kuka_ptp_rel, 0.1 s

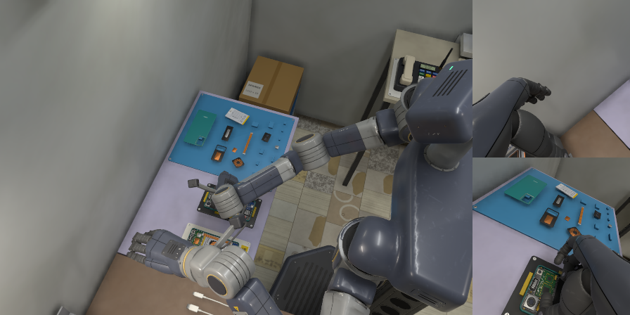R joints -28 54 -49 49 3 -110 141, 515 61 841, 27 5 -96, 17 -98 0, 30, tips 16 15 107, 16 77 108, 6 43 68, -10 41 60, -21 40 55. L joints 92 85 -57 110 82 -73 17, 453 390 1157, 26 0 -97, -97 0 -26, 96, tips 15 12 123, 21 -106 124, 4 -106 125, -12 -107 122, -28 -104 102. Torso joints 584. Base. Camera 195 613 2029, 23 -50 -84, -88 -48 4

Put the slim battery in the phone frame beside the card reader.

R: PTP_REL {A1 2.62, A2 -0.49, A3 -0.05, A4 2.65, A5 -0.63, A6 -1.22, A7 -1.29}
R: GRIP(31.4)
R: SET_thumb({thumb_x 0.1, thumb_y -1.5, thumb_z 1.1})
R: SET_index({index_x 0.2, index_y 1.3, index_z 1.1})
R: SET_middle({middle_x 0.0, middle_y 0.0, middle_z 1.1})
R: SET_ring({ring_x 0.0, ring_y 0.0, ring_z 1.0})
R: SET_little({little_x 0.0, little_y -1.0, little_z 0.8})
